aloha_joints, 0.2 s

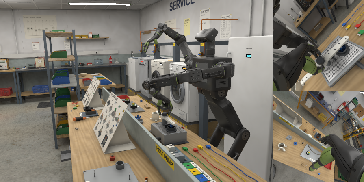R joints 6 130 31 101 -58 78 -151, 381 -312 535, 0 0 -100, 100 0 0, 96, tips 15 -12 123, 21 106 124, 4 106 125, -13 107 122, -28 104 102. L joints 89 20 -102 55 110 -114 -159, 500 199 149, 0 -1 -100, 97 -26 0, 41, tips 16 -18 124, 24 -74 126, 5 -74 125, -10 -41 61, -22 -40 56. Torso joints 464. Base. Camera 1106 1557 600, -29 -94 -20, -95 30 -3
[1.561, 0.342, -1.779, 0.952, 1.916, -1.995, -2.773, 0.42, 0.016, -0.018, 0.124, 0.024, -0.074, 0.126, 0.005, -0.074, 0.125, -0.010, -0.041, 0.061, -0.022, -0.040, 0.056, 0.103, 2.277, 0.547, 1.770, -1.004, 1.356, -2.627, 1.00, 0.015, -0.012, 0.123, 0.021, 0.106, 0.124, 0.004, 0.106, 0.125, -0.013, 0.107, 0.122, -0.028, 0.104, 0.102, 0.464, 0.000, 0.000, 0.000]

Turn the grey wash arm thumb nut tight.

[1.599, 0.354, -1.783, 0.974, 1.947, -2.013, -2.747, 0.61, 0.015, -0.009, 0.124, 0.023, -0.084, 0.126, 0.006, -0.084, 0.125, -0.010, -0.040, 0.064, -0.022, -0.040, 0.058, 0.104, 2.276, 0.546, 1.772, -1.005, 1.356, -2.626, 1.00, 0.015, -0.012, 0.123, 0.021, 0.106, 0.124, 0.004, 0.106, 0.125, -0.013, 0.107, 0.122, -0.028, 0.104, 0.102, 0.464, 0.000, 0.000, 0.000]
